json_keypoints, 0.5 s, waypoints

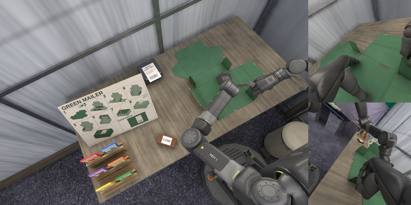R 362 -149 46, 3 28 -96, 8 96 28, 0, tips 17 36 105, 20 50 105, 6 45 65, -10 40 61, -21 40 55. L 494 -71 16, -4 -17 -98, -90 43 -4, 96, tips 15 13 122, 21 -103 125, 4 -110 124, -13 -107 122, -28 -103 103. Base. Camera 178 430 1008, 39 -8 -92, -44 -89 -11
{"right": {"points": [358.6, -182.0, 161.7, 360.9, -158.3, 43.6, 362.6, -139.2, 49.2], "thumb": [17.4, 35.7, 105.1], "index": [20.0, 50.2, 105.3], "middle": [6.4, 45.2, 65.4], "ring": [-9.6, 40.0, 61.4], "little": [-20.9, 40.0, 55.4]}, "left": {"points": [498.4, -49.7, 133.8, 441.3, -45.9, 13.4, 546.1, -95.2, 18.0], "thumb": [14.8, 12.8, 121.8], "index": [20.7, -103.1, 125.1], "middle": [4.5, -109.7, 124.3], "ring": [-12.8, -106.7, 121.7], "little": [-27.7, -103.1, 102.9]}, "base": [0.0, 0.0, 0.000]}

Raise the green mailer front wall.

{"right": {"points": [358.3, -181.1, 155.2, 359.6, -157.5, 37.1, 361.3, -138.3, 42.7], "thumb": [19.8, 49.1, 98.5], "index": [21.7, 40.4, 99.7], "middle": [6.4, 45.2, 63.1], "ring": [-10.5, 41.5, 56.0], "little": [-21.2, 41.0, 51.2]}, "left": {"points": [499.3, -48.8, 125.0, 444.2, -46.2, 5.4, 542.2, -92.3, 8.4], "thumb": [15.8, 7.8, 123.3], "index": [20.9, -106.0, 123.9], "middle": [3.2, -105.1, 126.6], "ring": [-12.7, -106.2, 121.6], "little": [-28.0, -104.2, 102.2]}, "base": [0.0, 0.1, 0.000]}
